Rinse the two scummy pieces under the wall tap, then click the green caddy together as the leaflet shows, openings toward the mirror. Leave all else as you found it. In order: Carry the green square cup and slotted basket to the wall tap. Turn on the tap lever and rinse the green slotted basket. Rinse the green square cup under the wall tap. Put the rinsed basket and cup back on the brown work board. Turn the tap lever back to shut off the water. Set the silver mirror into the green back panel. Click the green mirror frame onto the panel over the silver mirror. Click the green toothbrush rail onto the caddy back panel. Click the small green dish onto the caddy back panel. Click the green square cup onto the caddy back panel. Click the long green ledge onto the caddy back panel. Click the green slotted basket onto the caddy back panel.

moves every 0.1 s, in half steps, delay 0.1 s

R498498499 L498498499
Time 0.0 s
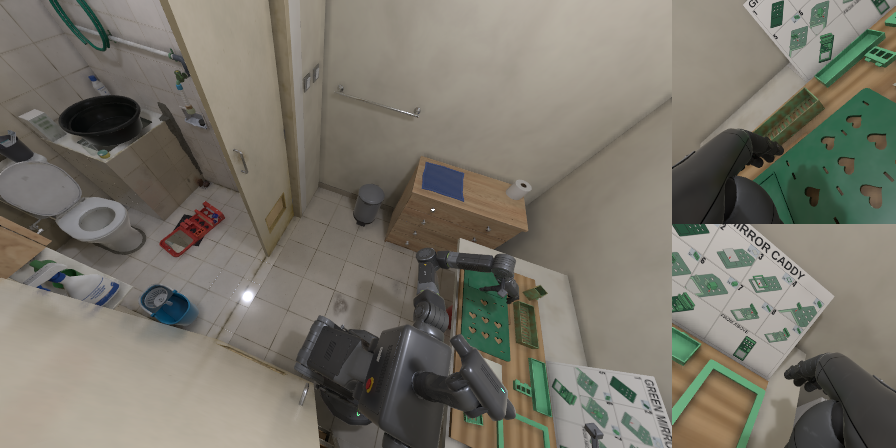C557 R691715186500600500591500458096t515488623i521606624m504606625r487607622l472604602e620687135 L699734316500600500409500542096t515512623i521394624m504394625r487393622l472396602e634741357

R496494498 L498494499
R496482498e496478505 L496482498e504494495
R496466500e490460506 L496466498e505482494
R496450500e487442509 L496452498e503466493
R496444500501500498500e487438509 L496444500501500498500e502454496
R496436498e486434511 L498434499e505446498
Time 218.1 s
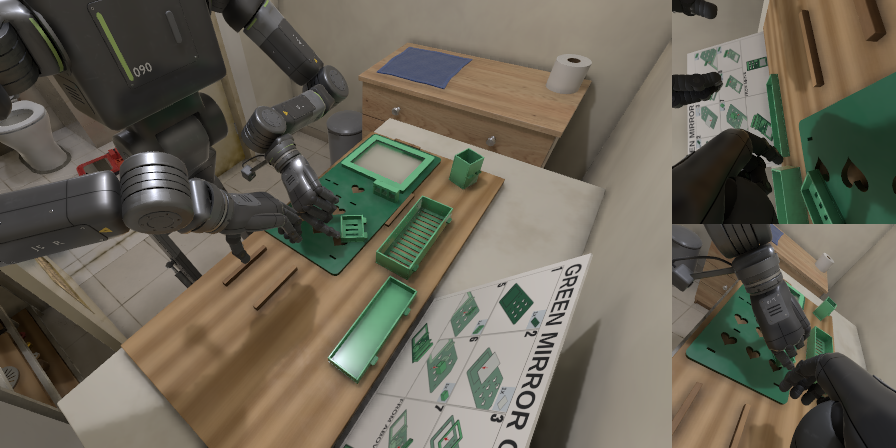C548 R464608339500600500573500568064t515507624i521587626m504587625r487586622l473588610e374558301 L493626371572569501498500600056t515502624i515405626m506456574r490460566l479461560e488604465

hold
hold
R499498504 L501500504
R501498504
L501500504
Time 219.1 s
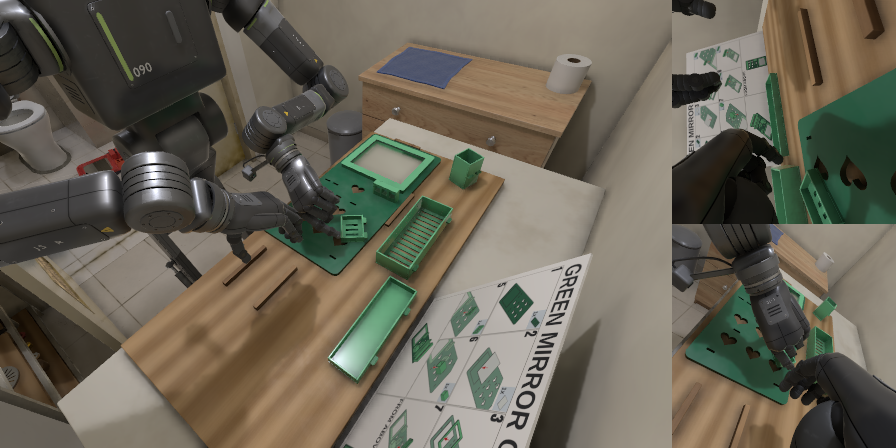C548 R465608340500600500573500568064t515507624i521587626m504587625r487586622l473588610e374558301 L493626371572569501498500600056t515502624i515405626m506456574r490460566l479461560e488604466

L515526508500504500500
L517534508500504500500
L517536506
L514532504
L508524503
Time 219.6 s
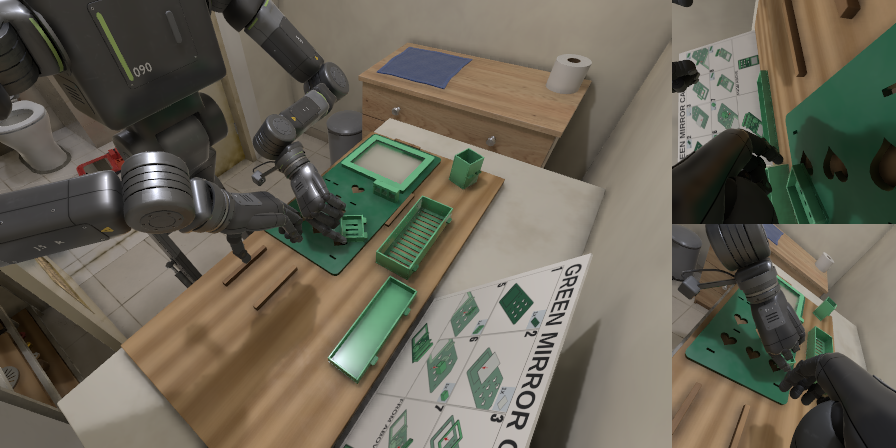C548 R465608340500600500573500568064t515507624i521587626m504587625r487586622l473588610e374558301 L497633372572569500501500600056t515502624i515405626m506456574r490460566l479461560e489604470

L504516503
L502508502
hold
hold
hold
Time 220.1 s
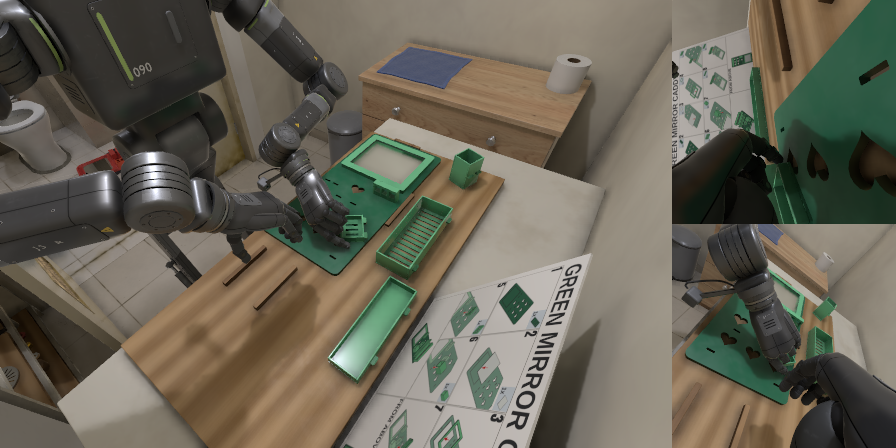C548 R465608340500600500573500568064t515507624i521587626m504587625r487586622l473588610e374558301 L498636372572569500501500600056t515502624i515405626m506456574r490460566l479461560e488604471

hold
hold
L498496502
hold
hold
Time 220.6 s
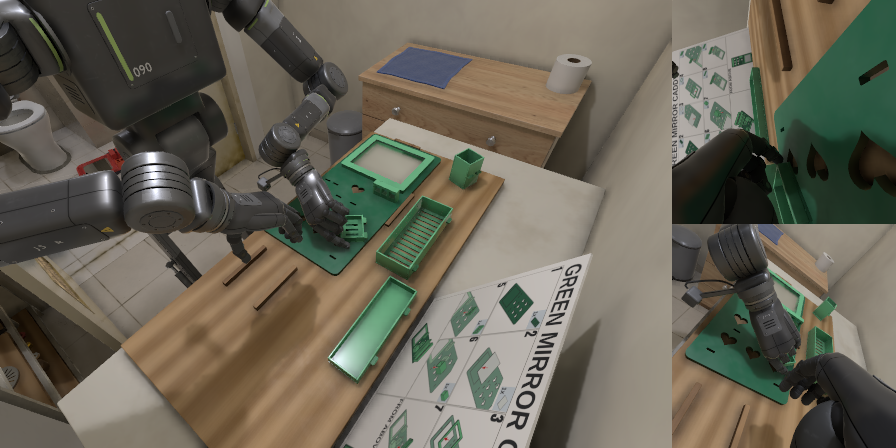C548 R465608340500600500573500568064t515507624i521587626m504587625r487586622l473588610e374558301 L498636373572569500501500600056t515502624i515405626m506456574r490460566l479461560e488604471

L498498502
hold
hold
Lt500495500i500504500
hold
